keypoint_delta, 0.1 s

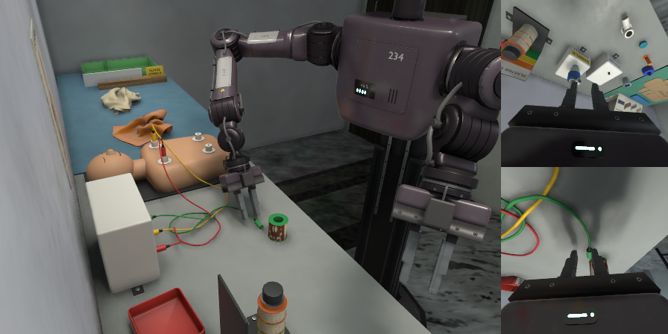R 3 616 844, 25 87 -43, 86 0 51, 27. L 235 388 380, -25 87 -43, 86 0 -51, 27. Base. Camera 1448, 0 49 87, 100 -1 0

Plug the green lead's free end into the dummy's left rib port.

R511495492502499501502499501 L500500500 B500500500
